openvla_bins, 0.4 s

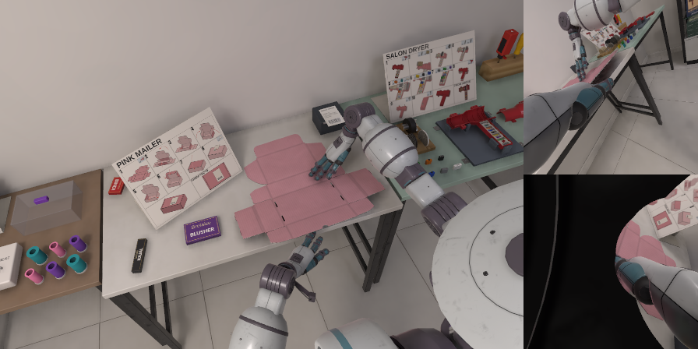R 329 -30 1468, 39 53 76, -90 40 18, 33, tips 72 128 92, 37 173 125, 7 189 126. L 146 326 1245, 16 53 83, -40 81 -44, 33, tips 73 -128 92, 37 -174 124, 7 -189 127. Base. Camera 2029, -11 -63 -77

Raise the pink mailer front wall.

128 128 128 128 128 128 38 128 128 128 129 129 128 127 128 128 116 69 112 128 129 128 71 128 128 128 128 128 128 127 128 127 128 128 128
